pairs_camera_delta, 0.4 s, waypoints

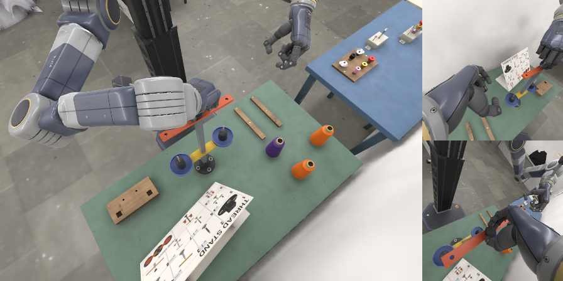R -37 -73 523, 1 39 92, 38 -85 35, 24, tips 15 28 124, 24 66 125, 6 66 125, -10 40 60, -21 40 54. L 166 -219 570, -56 53 63, -38 -85 38, 23, tips 17 -20 107, 17 -73 108, 6 -44 74, -10 -40 66, -21 -39 60. Base. Camera 900, -1 -40 -92

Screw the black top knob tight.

R: position x=+1 y=+0 z=+1 rotation rx=+0.0 ry=+12.2 rz=+29.5 grip=-14 thumb thumb_x=+0 thumb_y=+8 thumb_z=-2 index index_x=-1 index_y=-4 index_z=-1 middle middle_x=+0 middle_y=-6 middle_z=-2 ring ring_x=+0 ring_y=+1 ring_z=-3 little little_x=+0 little_y=+1 little_z=-2 | L: position x=+0 y=+0 z=+0 grip=+1 thumb thumb_x=+0 thumb_y=+1 thumb_z=+0 index index_x=+0 index_y=+0 index_z=+0 middle middle_x=+0 middle_y=+0 middle_z=+0 ring ring_x=+0 ring_y=+0 ring_z=+0 little little_x=+0 little_y=+0 little_z=+0 | base forward=+0 left=+0 turn_left=+0.0
